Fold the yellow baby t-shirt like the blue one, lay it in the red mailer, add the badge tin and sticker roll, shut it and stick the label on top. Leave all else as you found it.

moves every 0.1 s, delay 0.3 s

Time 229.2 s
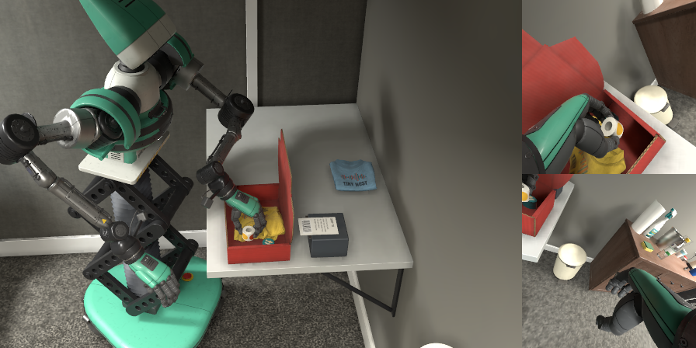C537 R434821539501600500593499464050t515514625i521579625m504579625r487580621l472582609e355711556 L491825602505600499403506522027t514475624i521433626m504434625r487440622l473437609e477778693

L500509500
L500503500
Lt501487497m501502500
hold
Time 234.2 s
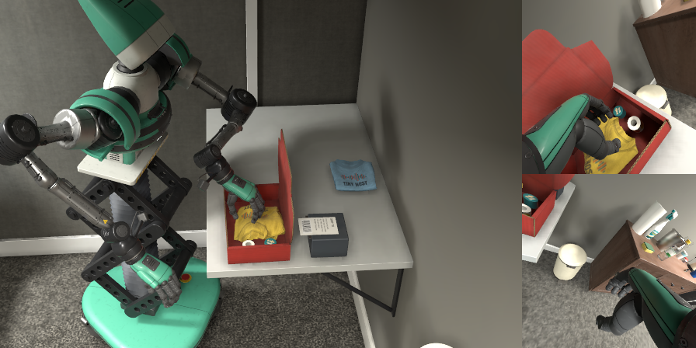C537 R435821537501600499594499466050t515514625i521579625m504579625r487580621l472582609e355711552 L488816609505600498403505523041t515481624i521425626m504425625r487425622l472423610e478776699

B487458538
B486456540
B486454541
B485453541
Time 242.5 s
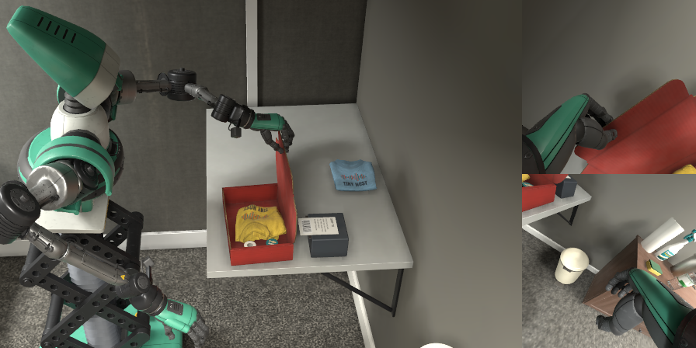C537 R453821504501600500600499501050t515514625i521579625m504579625r487580621l472582609e373711490 L516771635542591505410542489000t515463625i520449625m504448624r487449623l472445610e433759704

L493504499502499482500e492510505
L493505499501499482500e492511504
L492505499501500482500
L492506499502500483500m501500500l500503499
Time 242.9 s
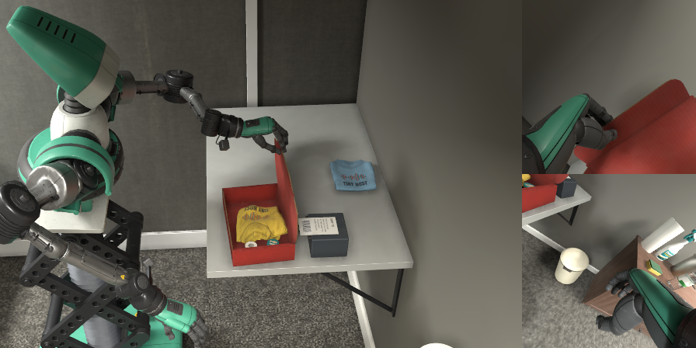C537 R453821504501600500600499501050t515514625i521579625m504579625r487580621l472582609e373711490 L513771635562578508422562491001t515463625i521448626m504447624r487449623l472444610e430762707

L493507500502500484500
L494508500501499486500
L495509500501499487500
L495510500501499488500
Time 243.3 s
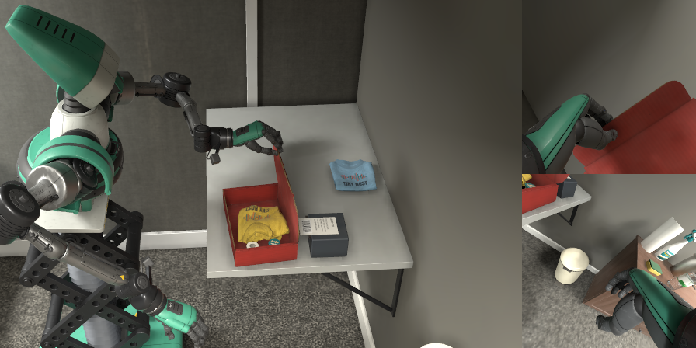C537 R453821504501600500600499501050t515514625i521579625m504579625r487580621l472582609e373711490 L511772635579561509440579493002t515464625i521446626m504447624r487449623l472443610e427767709

L496510500501499489500
L498510501501499492500
L499509501500500494500
Lt503485495r501506497l501504499
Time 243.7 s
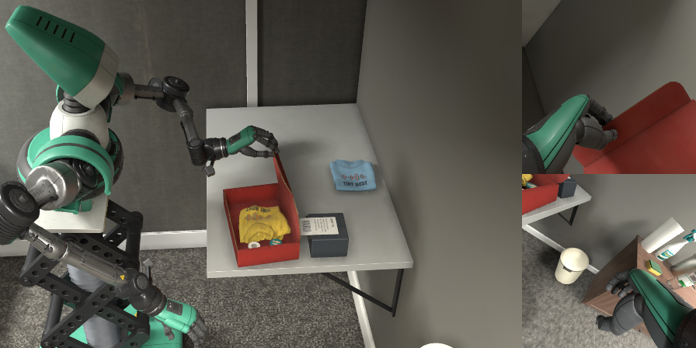C537 R453821504501600500600499501050t515514625i521579625m504579625r487580621l472582609e373711490 L507773634589544511457590495002t514463625i521446626m505447624r487449623l472443610e424771708

L502506502500499499500
Li499512496
hold
hold
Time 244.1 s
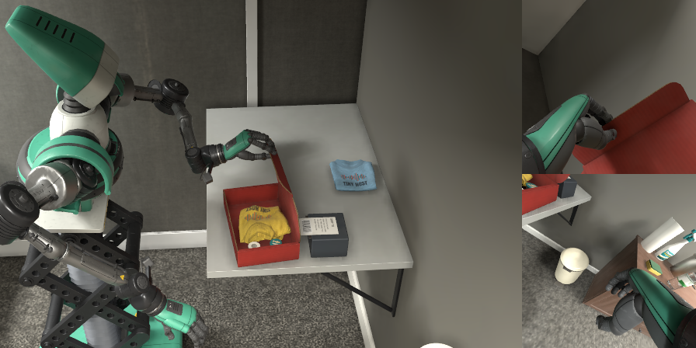C537 R453821504501600500600499501050t515514625i521579625m504579625r487580621l472582609e373711490 L506774634592537510463593495001t514463625i521446626m505447624r487449623l472444610e424773708

L503505502
hold
hold
hold
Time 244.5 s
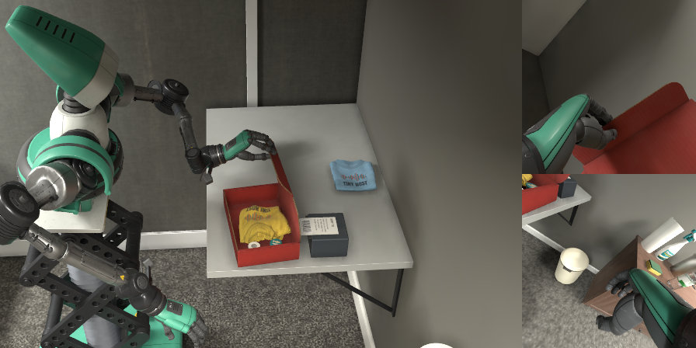C537 R453821504501600500600499501050t515514625i521579625m504579625r487580621l472582609e373711490 L506774634592537511463593496002t515463625i520446627m505447624r487449623l472444610e424773708

R502500500
R505501500499499500500
R510502500497497500500
R516504499494496499500e507512494
R523505499492495499500e509519492 Li500511496m499501500r502507497l500503499
R528507500491493499500e513524490 Le502498500
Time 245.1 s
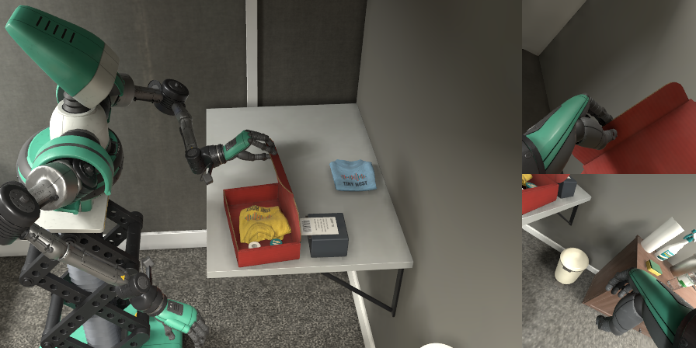C537 R454821504501600499600499502050t515514625i521579625m504579625r487580621l472582609e375711490 L506774634592537511463593496002t514463625i520446627m505447624r487449623l472444610e424773708

R532507502490492500500e518526490
R535507505490491501500e522530491 Lt503486495i499511495m500502499r501506497
R537508510489489503500e525534492
R537509515490488505500e528536494
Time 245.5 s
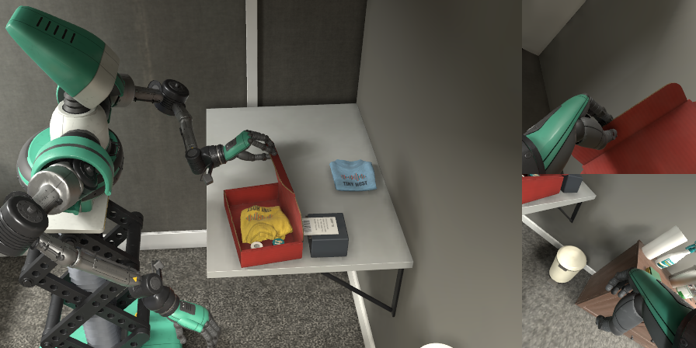C537 R462823503502599490600499509050t515514625i521579625m504579625r487580621l472582609e378718487 L506774634592537511463593496001t515463625i521447626m504447624r487450623l472445610e424773708

R537508521491486506500e530540497
R535507527493484508500
R532505535495481510500
R527504542498478511500
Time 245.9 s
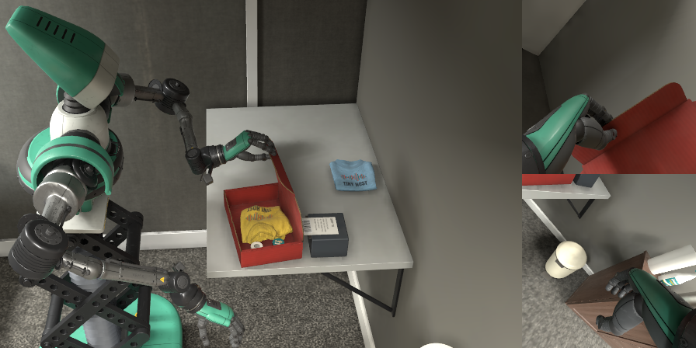C537 R477826506501597476597505523050t515514625i521579625m504579625r487580621l472582609e388731484 L506774634592537511463593496000t515463624i520448625m504447624r487450622l472445610e424772708

R523501549501474512500
R519498555504471512500e535540518
R514494559507469511500e532539521
R509491561511468509500e529537524 Li500510497m501501500r502507496
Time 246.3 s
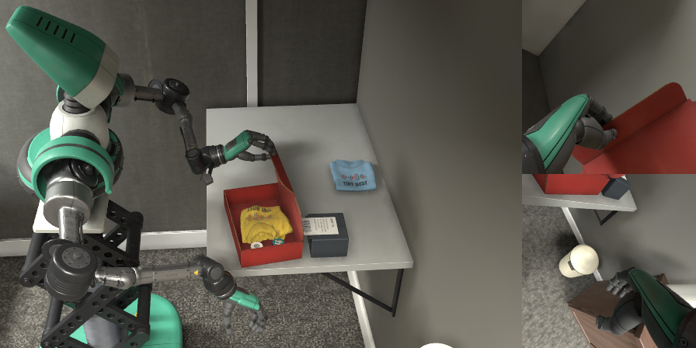C537 R490829522494595469584521550050t515514625i521579625m504579625r487580621l472582609e405752487 L506774634592537511463593496000t515462624i520448625m504447624r487450622l472445610e424772708

R505486560514467507500e527532526
R502483559516466505500e525528527
R500480555517467503500e523525527
R499479550518469501500e520522526
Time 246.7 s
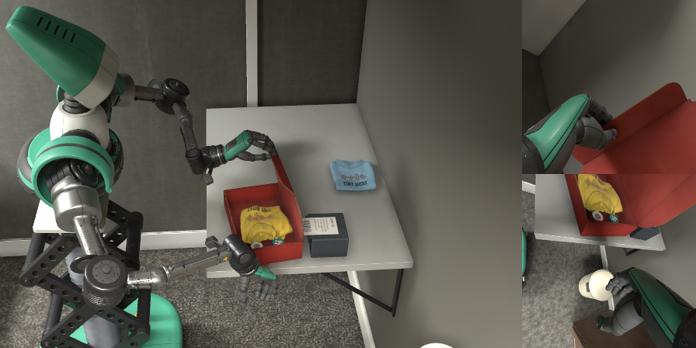C537 R495827543492596475556525579050t515514625i521579625m504579625r487580621l472582609e415764494 L506774634592537511463593496000t515462624i521447626m504447624r487450622l472445610e424772708

R498479543518473499500e517518524
R497481537516477498500e513514522
R496484529514481498500e510511519
R497487522511486498500
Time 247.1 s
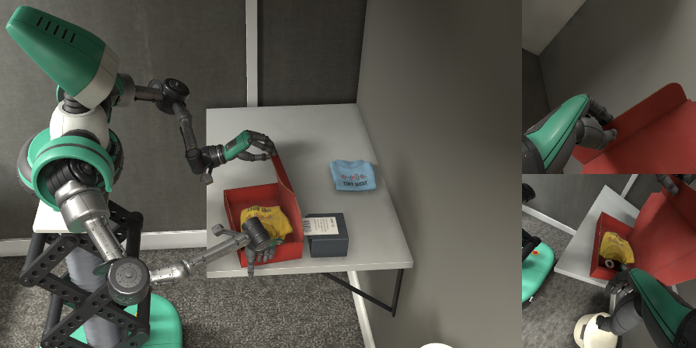C537 R495819566495600495513506599050t515514625i521579625m504579625r487580621l472582609e425774505 L506774634592537511463593495000t515463624i522447626m505448624r487450622l472446610e424772708

R498492514508491499500
R500495507504495499500 Lt503486496i498511496r501506497l501502499
R500498502
hold
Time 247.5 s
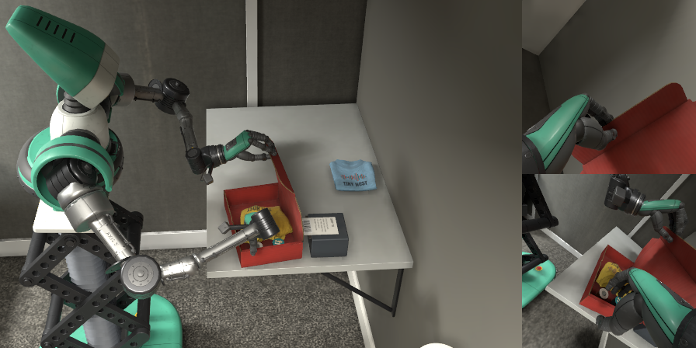C537 R493812580497599514485486598050t515514625i521579625m504579625r487580621l472582609e429779512 L506774634592537511463593495000t515463624i522447626m505448624r487450622l472446610e424772708

hold
hold
hold
hold
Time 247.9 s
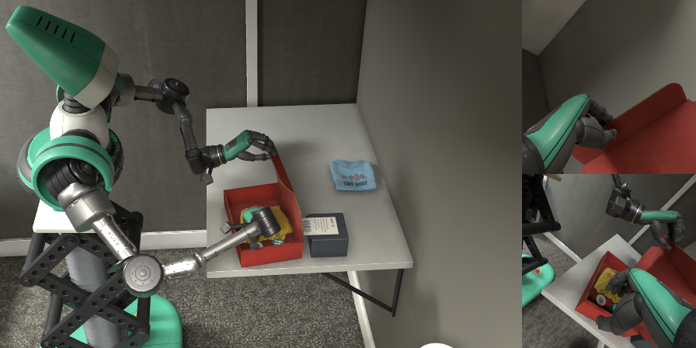C537 R493811582497598517480483596050t515514625i521579625m504579625r487580621l472582609e430779514 L506774634592537511463593495001t515463625i521447626m505448624r487450622l472446609e424772708

R501501500
hold
R501500501
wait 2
R502504503499500500500t500503500i500498500m500498500r500498500l500499500 L503503501499499502500
R503509507498499500500t500506500i500495500m500493500r500492500l500493500 L504501502499498504500
R503514510497499500500m500495500r500493500l500490500 L505500502499497507500
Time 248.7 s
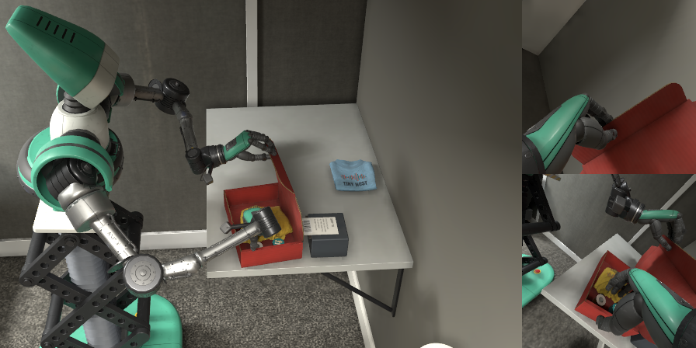C537 R493811582497599517480483597050t515514625i521579625m504579625r487580621l472582609e430779514 L506774634592537511463593496001t515463625i521447626m505448624r487450622l472446609e424772708

R503517511496499499500t500505500i500495500m500495500r500495500l500496500 L506499502499496508500
R502520509496499499500t500504500i500495500m500495500r500496500l500497500 L505499501499496509500
R501521507496499499500t500504500i500495500 L504499501499496509500
R500522504497499499500t501508498i500496499m500498499 L504499501499496508500
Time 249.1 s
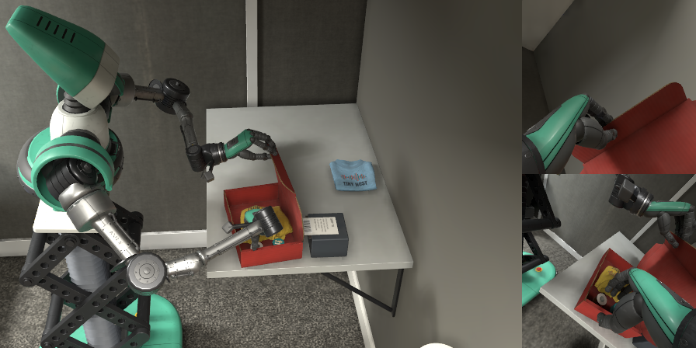C537 R494815584497599514480486597040t515519625i521574625m504574625r487573622l472574609e431780516 L507774634589543512457590494000t515463625i521448626m505448624r487450622l472446609e425772708

R499522503498499499500t500502500i500499500m499500500 L503500501499497508500
R499520501498499500500t500506499i500497500m500498500 L503500501499497506500
R500516501498500500500t499498501i500501501m500500501 L502501501499498505500
hold
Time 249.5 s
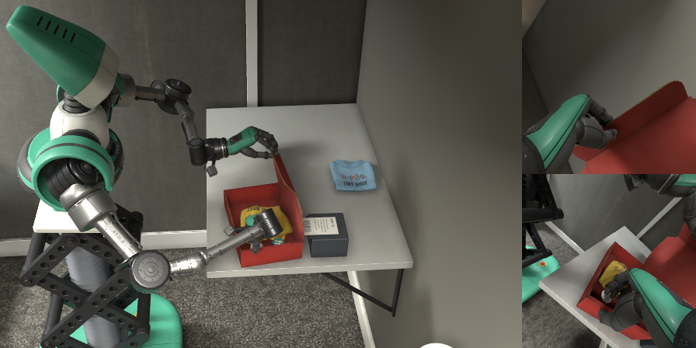C537 R494825587498600509478491597027t516527624i521569625m504569625r487570622l472572609e432783520 L508774634582555515446584490000t515463625i520449626m505448624r487450622l472446609e427771706

R500503501
hold
Rt500499500
Rt500504500i500496500m500497500r500497500l500497500
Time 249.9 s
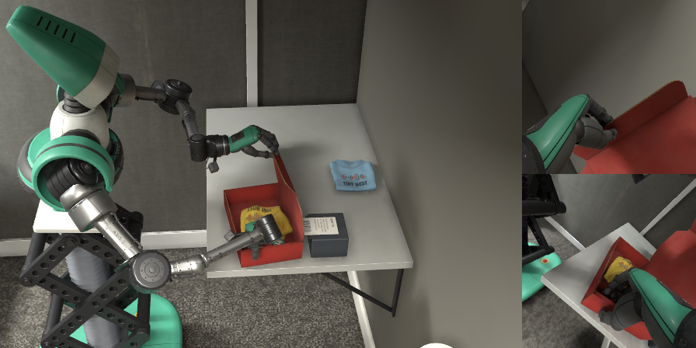C537 R494829587498600507478493597029t515525625i521569626m504569625r487570622l472572609e432784521 L508774634580559515443581488000t515463625i520449626m505448624r487449622l472446609e427771705

Rt500506500i500494500m500495500r500495500l500495500
Ri500493500m500495500r500495500l500495500
Rt500505500i500493500m500495500r500495500l500494500
Rt500505500i500493500m500495500r500495500l500494500
Rt500500499i500493500m500494500r500495500l500494500
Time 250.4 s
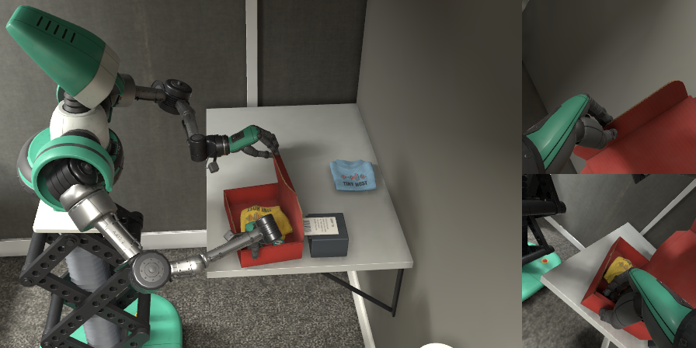C537 R494829587498600507478493597021t515529625i521565626m504565626r487566622l472568610e432784521 L508774634580559515443581488000t515463625i520449626m505448624r487449622l472446609e427771705

Rt500499499i500493499m500494499r500495500l500494500
Ri500493499m500494499r500495500l500494500
Rm500495500r500495500l501494500
Ri500499500m500496500r500495500l501495500
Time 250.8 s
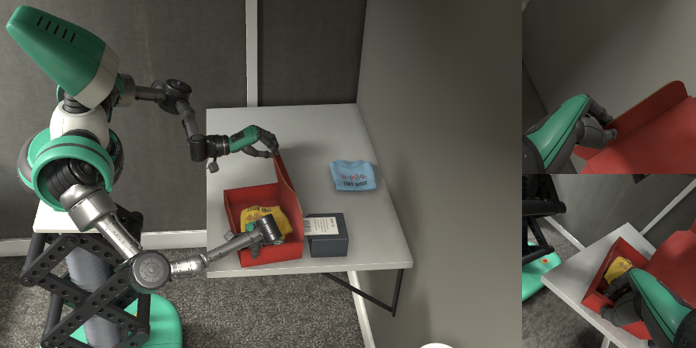C537 R494829587498600507478493597012t515530625i521556626m504559626r487560622l472561610e432784521 L508774634580559515443581488000t515463625i520449626m505448624r487449622l472446609e427771705

Rt500501500i500499499m500501500r500494500l500496500
Rt501509498i500495498m500500499r500493500l500496500
Rt502517495i499490496m500498498
Rt502522493i499488495m500495498r501495498l501498499
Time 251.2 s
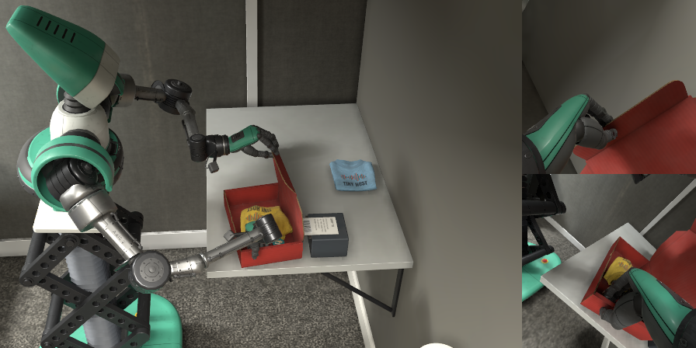C537 R494829587498600507478493597009t515529624i521553626m504553625r487553622l472553610e432784521 L508774634580559515443581488000t515463625i520449626m505448624r487450622l472446609e427771705

Rt502521493r502494497l501497499
R500500500500500500500t502521493i499488496
Rl501498499
Rl501498499
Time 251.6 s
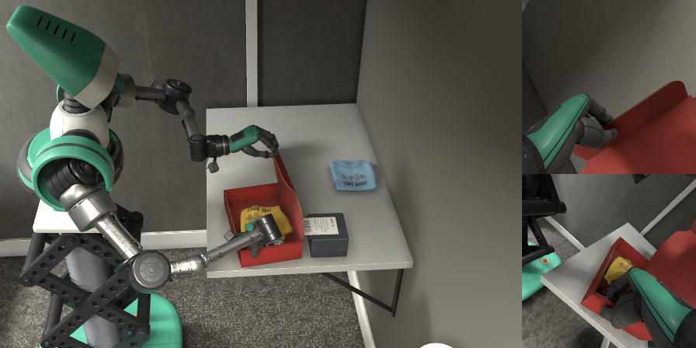C537 R494829587498600507477493597005t515532624i522551625m504552624r487551623l472552610e432784521 L508774634580559515443581488000t515463625i520449626m505448624r487450622l472446609e427771705

Ri497489495
L501501501
L500501501
R499500500500501500500 L500500501501498501500
R497500502500502500500 L499501502
R495500503 L498501504500500500500
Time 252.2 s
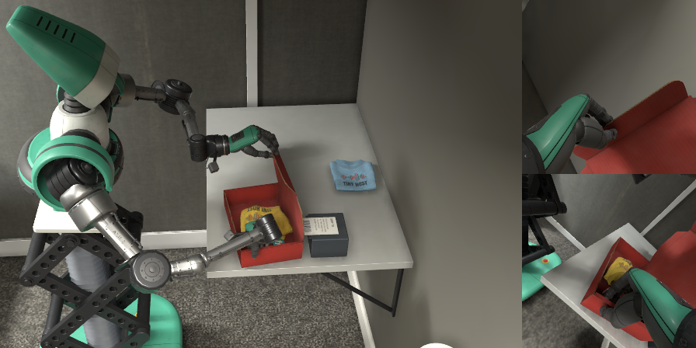C537 R494829587498600507477493597005t515531624i520550625m504552624r487551622l472551609e432784521 L508773634580559515443581488000t515463625i520449626m505448624r487450622l472446609e427771705

R493500504500502500500 L497501505
R491500505500503500500 L496501505500501499500t502487496i500508497m499501499l501501500
R491500506500504500500 L496501506
R490500506 L495502506501501499500e496497508
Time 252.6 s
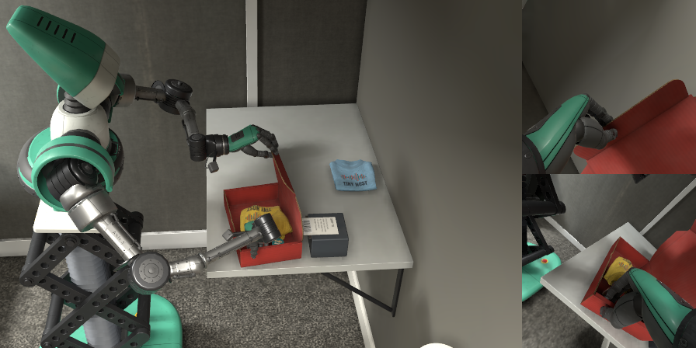C537 R493829588498600507478493597005t514531624i520550625m504552624r487551622l472551609e431784520 L508773635579559516442581489000t516463625i520449626m505448624r487449622l472446609e427771706

R490500506501503500500 L494502506501501498500
R490500507501504500500 L493503506500502497500i499507497m501500500
R490500507500504500500 L494504506500501495500
R490500507500503500500 L494505506501501494500
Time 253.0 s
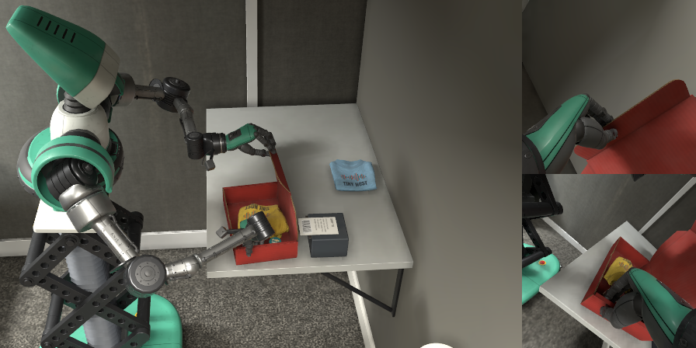C537 R489829590498600507482493598005t514531624i520551625m504552624r487551622l472551609e428786518 L506773636580558514443581491000t516463625i521449626m504448624r487449622l473445610e425770709

R491500506500503500500 L493507505501501494500
R492500505500503500500 L494507505501501494500
R493500505500503500500 L495508505500500493500
R494500505 L496509505500500492500
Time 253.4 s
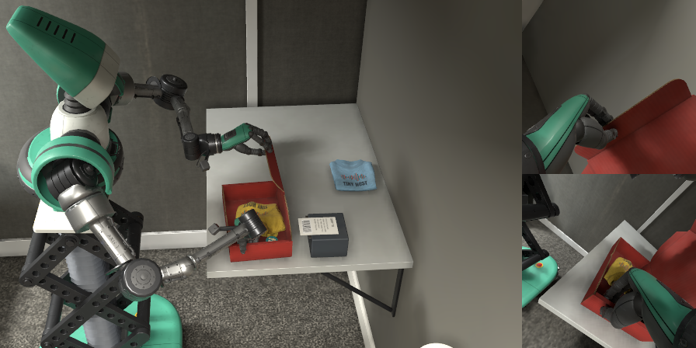C537 R485829592499600507486493599005t514531624i520550625m504552624r487551622l472551609e426786516 L503774638584553512447585493000t516463625i521449626m504447624r487449623l472444610e422770712

L497511505500500492500t500488496m499502499l501504499
R498500502500501500500 L498512504501500492500
L500512503501499493500
L501513503500499493500
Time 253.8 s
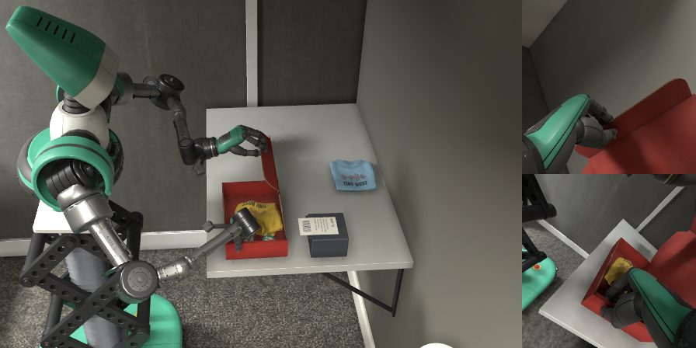C537 R482829594499600507489493599005t514531624i520551625m504552624r487550622l472551609e425787515 L500775639590543510457590496000t516462625i521449626m504447624r486448623l472444610e419772714

L502512503500499493500e501505496
L502512503500499493500e501504495
L502511503500499494500
L502511503500499495500
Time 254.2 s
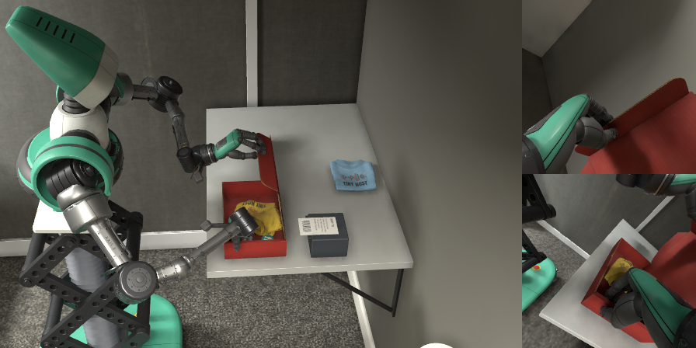C537 R482829595499600507490493599005t514531624i520551625m504552624r487550622l472551609e424787515 L499777639593534510466594497000t516461624i521448626m503447624r486448623l472445610e418774714

L502510503500499496500
L502509503500499497500
L503508503500499498500
hold
